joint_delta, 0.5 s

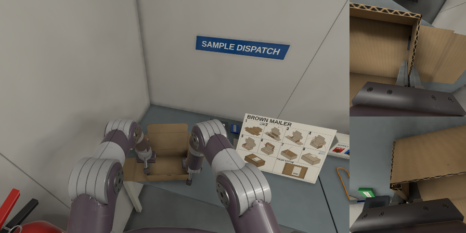R joints -20 61 19 94 20 -30 -5, 528 -55 38, 57 3 -82, -7 100 -1, 13. L joints -2 55 34 69 0 14 4, 514 171 17, 15 0 -99, -3 100 -1, 7. Torso joints 773. Base. Camera 21 2 873, 72 3 -69, 4 -100 0

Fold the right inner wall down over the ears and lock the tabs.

R498522499480505503503496 L503486499509522510477519 T499 B500500500
